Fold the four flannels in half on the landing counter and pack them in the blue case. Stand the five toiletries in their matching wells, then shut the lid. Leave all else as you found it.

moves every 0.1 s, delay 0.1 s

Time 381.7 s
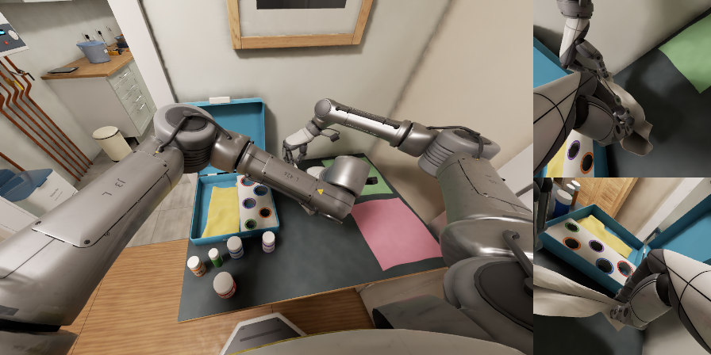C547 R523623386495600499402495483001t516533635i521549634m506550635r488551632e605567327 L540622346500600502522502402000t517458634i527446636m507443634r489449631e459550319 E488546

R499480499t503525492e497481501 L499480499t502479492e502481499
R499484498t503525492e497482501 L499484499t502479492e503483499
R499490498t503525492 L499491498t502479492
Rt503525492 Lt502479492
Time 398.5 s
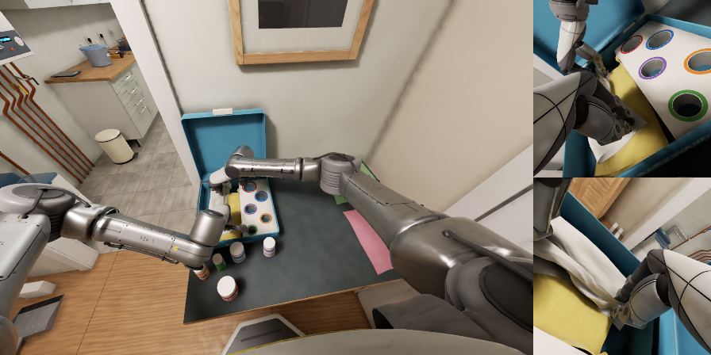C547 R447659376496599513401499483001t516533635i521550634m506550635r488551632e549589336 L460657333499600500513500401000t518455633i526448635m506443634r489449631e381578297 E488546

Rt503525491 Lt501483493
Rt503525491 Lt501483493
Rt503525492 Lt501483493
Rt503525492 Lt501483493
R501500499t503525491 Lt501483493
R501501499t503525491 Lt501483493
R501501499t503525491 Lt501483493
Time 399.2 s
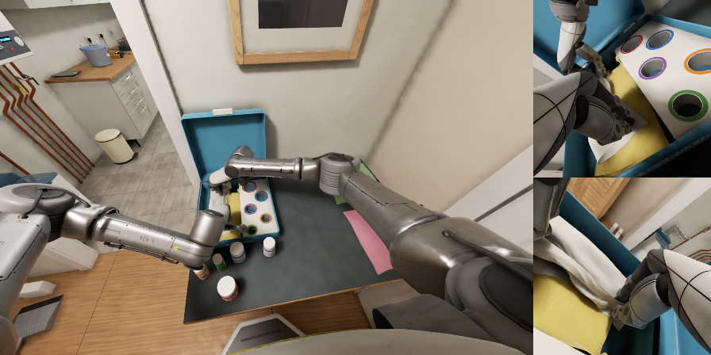C547 R447659376496599513401499483001t516533635i521550634m506550635r488551632e549589336 L460657333499600500513500401000t518455633i526448635m506443634r489449631e381578297 E488546

R501501499t503525492 Lt501483493
R501501499t503525492 Lt501483493
R501501499t503525491 Lt501483493
Rt503525491 Lt501483493
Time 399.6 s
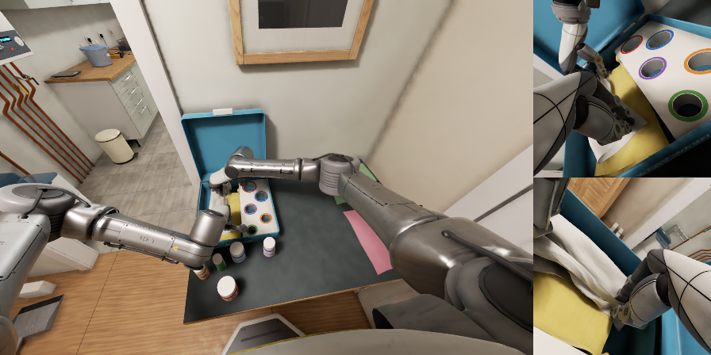C547 R447660376496599513401499483001t516533635i521550634m506550635r488551632e549590336 L460657334499600500513500401000t518455633i526448635m506443634r489449631e381578297 E488546

Rt503525491 Lt501483493
Rt503525492 Lt501483493
Rt503525492 Lt501483493
Rt503525492 Lt501483493
Rt503524492m500495497r500501500 Lt501483493
Rt501516495i502497499m501503499r500508501 Lt501483493
R502500499t499499499i504519504m501515501r500518501 Lt501483493
R503500499t498488499i503528502m500526501r500530501 Lt501483493
R503500499t497483500i501529501m499520500r501520500 Lt501483493
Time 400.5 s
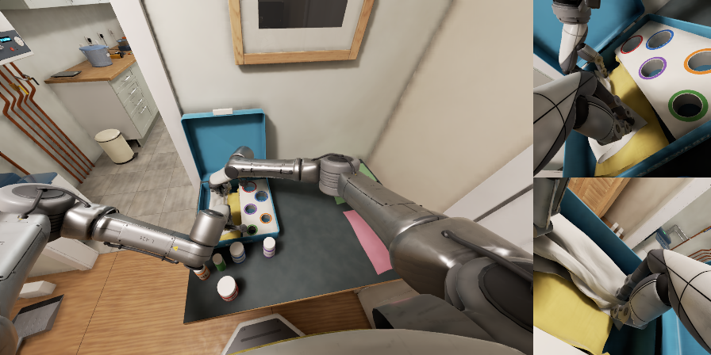C547 R447660376497599513401499483003t516536634i524553635m507556635r488560633e549590336 L460657334499600500513500401000t518455633i526448635m506443634r489449631e381578297 E488546

R503501499t498487500i501527497m499516499r501510498 Lt501483493
R503501500t499495500i500520496r500504498 Lt501483493
Rt500499500i500514496 Lt501483493
R502499499r500502500 Lt501483493
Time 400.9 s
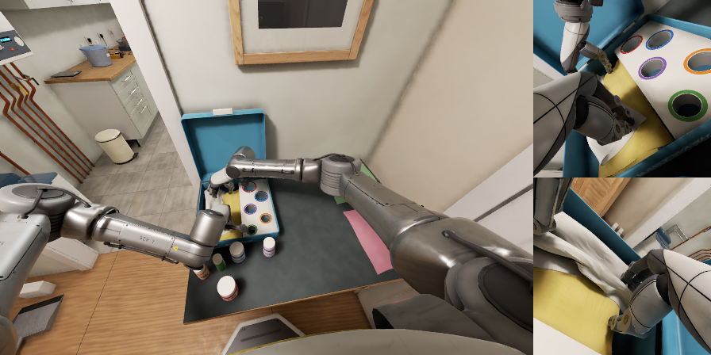C547 R448660376496599513401499483047t513520634i525585634m506580635r489580631e550590336 L460657334499600500513500401000t518455633i526448635m506443634r489449631e381578297 E488546

R503498498i500502500 Lt501483493
R503499499i500495502 Lt501483493
R502500499i500491503 Lt501483493
R502500499 Lt501483493
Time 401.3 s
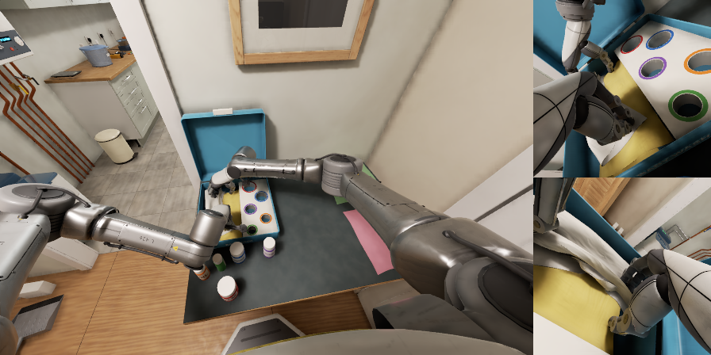C547 R449660376496599513401499483050t513519634i524590633m506582635r489583631e551590336 L460657333499600500513500401000t518455633i526448635m506443634r489449631e381578297 E488546

R503501499i500494501 Lt501483493
Ri500495501 Lt501483493
R503501499 Lt501483493
R503501500i501496501 Lt501483493
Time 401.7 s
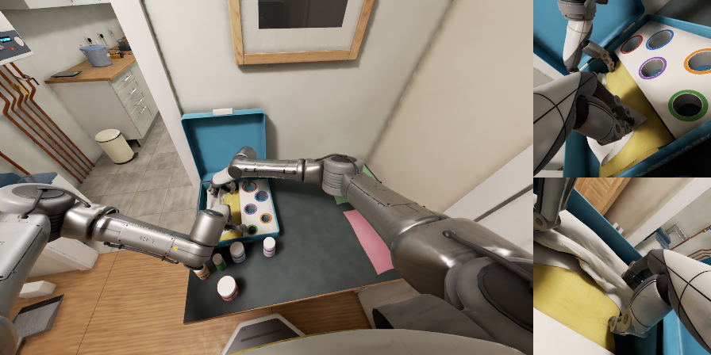C547 R450660376496599513401498483047t513519634i524583635m506582635r489583631e551590336 L460657334499600500513500401000t518455633i526448635m506443634r489449631e381578297 E488546

R503502500 Lt501483493
Lt501483493
Lt501483493
Lt501483493
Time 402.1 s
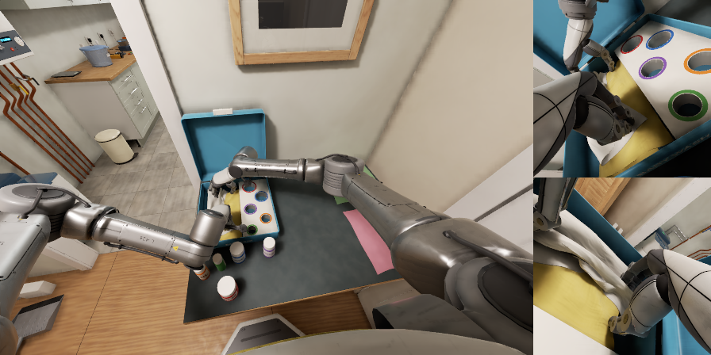C547 R450660377496599513401498483046t513519634i525582636m506582635r489583631e552590336 L460657334499600500513500401000t518455633i526448635m506443634r489449631e381578297 E488546

R502502499i500497499 Lt501484493i495512495
Lt500493496i497504498m500497500r500493501
Lt498509500i500489501m500486502r500481502
Lt496521501i502477501m500482502r500477501
Lt497520501i502476500m500483501r500485500
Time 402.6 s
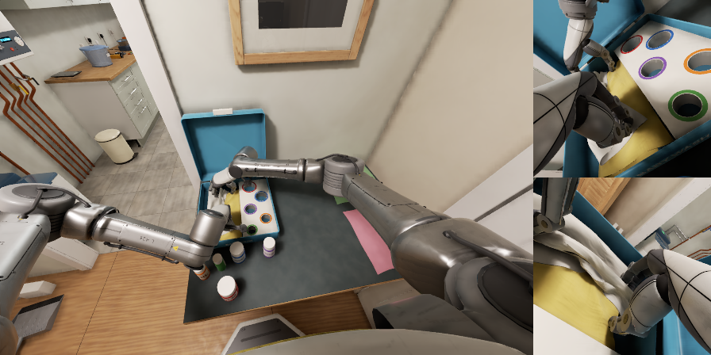C547 R450660377496599513401498483046t513519634i525580635m506582635r489583631e552590336 L460657334499600500513500401004t517459633i525443636m507434635r489436633e381578297 E488546

Ri500499500 Li499484499r500490499
Lt499505500r500494499
hold
hold
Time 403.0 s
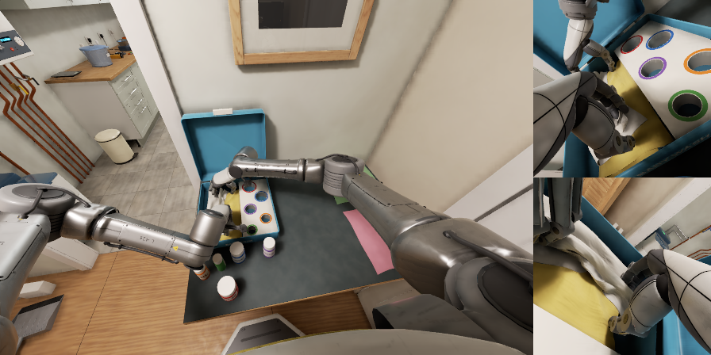C547 R450660377496599513401498483046t513519634i525581635m506582635r489583631e552590336 L460657334499600500513500401039t514477634i525422635m507421635r488421632e381578297 E488546

Ri500499500
Ri500500501
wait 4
Ri500501499
hold
hold
hold
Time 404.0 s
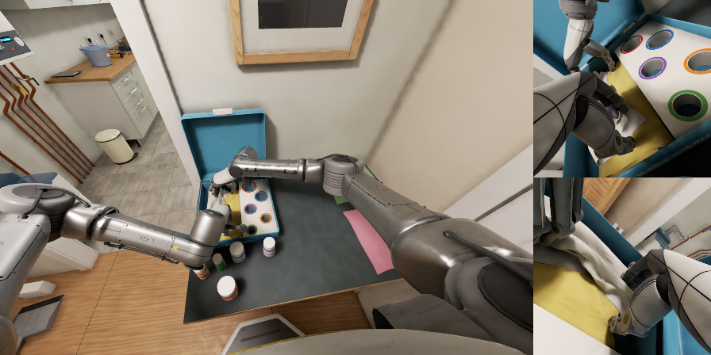C547 R450660377496599513401498483046t513519634i525581635m506582635r489583631e552590336 L460657334499600500513500401039t514477634i525422635m507421635r488421631e381578297 E488546

L500496499
Ri500501501 L501493499e499493502
L501489500500500499500e499491502
L501485500e498489502
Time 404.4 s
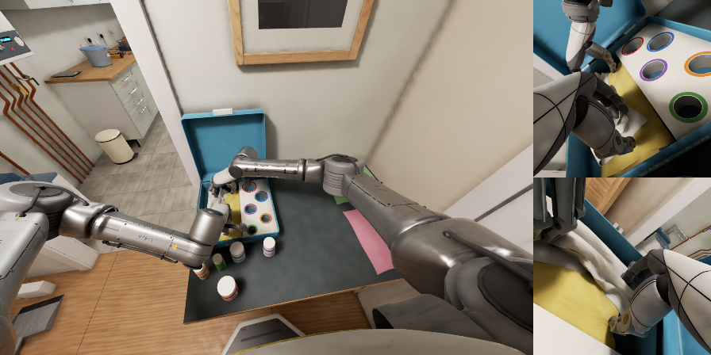C547 R450660377496599513401498483046t513519634i525581635m506582635r489583631e552590336 L460655334499600500513500401039t514477634i525422635m507421635r488421631e380577297 E488546

L502482499499500500500
L502480499498501500500
L502479498498502500500
L501479498497502500500
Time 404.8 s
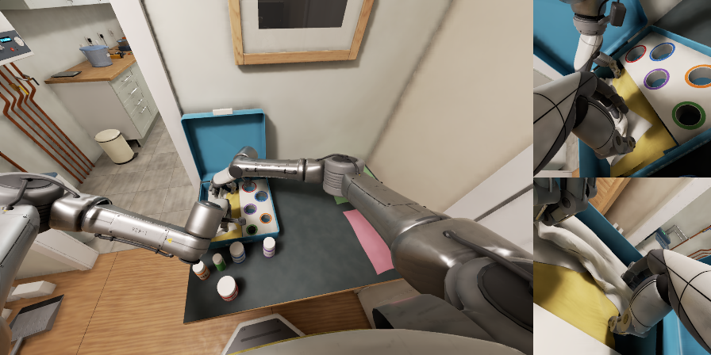C547 R450660377496599513401498483046t513519634i525581635m506582635r489583631e552590336 L461647333500600499512499401039t514477634i525422635m507421635r488421631e379572298 E488546

L502481497496502499500e497481502
L502483497497502499500e498482502
L501488497498502500500
L501492498
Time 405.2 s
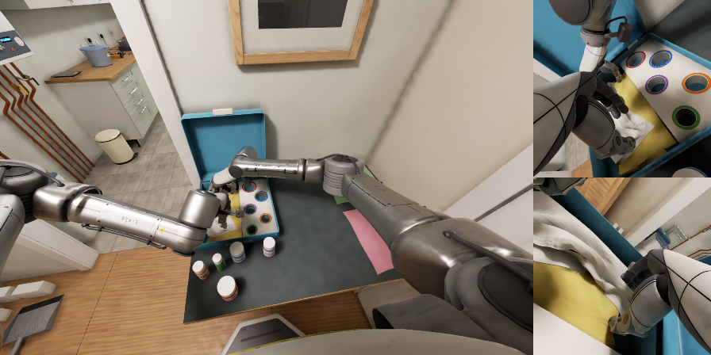C547 R450660377496599513401498483046t513519634i525581635m506582635r489583631e552590336 L461640332501600494509494401039t514477634i525422635m507421635r488421631e378564299 E488546

L501495498
hold
hold
hold
R501499499t501503500i500497500m500497500r500497500
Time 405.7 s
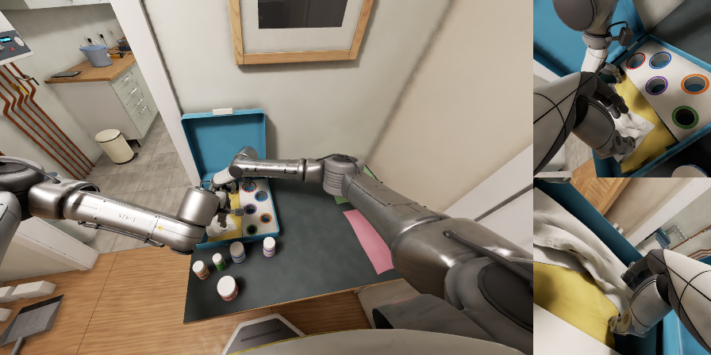C547 R450660377496599513401498483046t513519634i525581635m506582635r489583631e552590336 L461638332501600494508494401039t514477634i525422635m507421635r488421631e378562299 E488546

R501499499499500499500t501507500i500495500m500494500r500495500
R500498499t501505500m500496500r500495500
R500495498499500500500t501504500i500495500m500496500r500495500
R500494497498500500500t501503500i500495500m500496500r500495500
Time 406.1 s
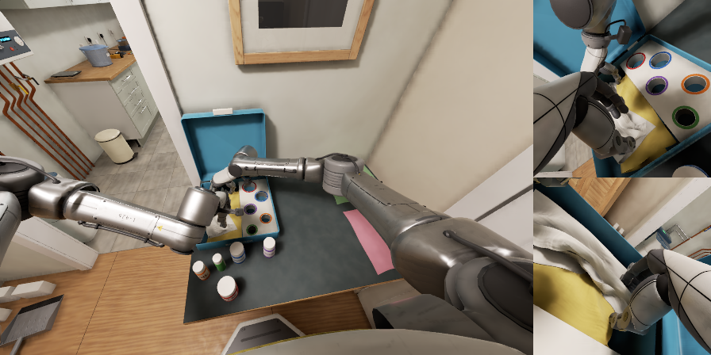C547 R450659376496599512401498483036t514525634i525577635m506577635r489577631e551590336 L461638332501600493508493401039t514477634i525422635m507421635r488421631e378562299 E488546

R500493497498500500500t501503500i500496500m500496500
R500494497498500500500t500501500i500499500m501500500r500497500
R500495497498500500500t500508499i500495499m500499500r500495500
R499497497498500500500t500501500i500499500r499500500
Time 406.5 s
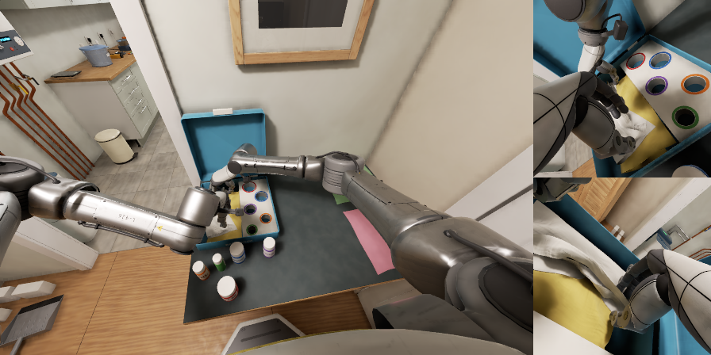C547 R450657375496600509401498483029t515528634i525573635m507574635r489572631e551589336 L461638332501600494508494401039t514477634i525422635m507421635r488421631e378562299 E488546

R499498496498500500500t500505499i500497499m500498500r500498500
R498498495498500500500t500498500i500502500r500502500
R497499495498499501500
R497500494497499500500i500502501r500502500
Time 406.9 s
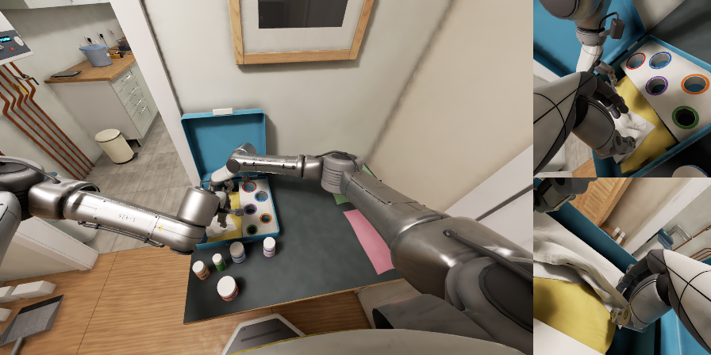C547 R449657374496600505401497483024t515531633i525571635m506572635r489571631e550588336 L461638332501600494508494401039t514477634i525422635m507421635r488421631e378562299 E488546

R497500494497500500500t500499501
R498500496
R499500498499500500500
R500501498499500500500
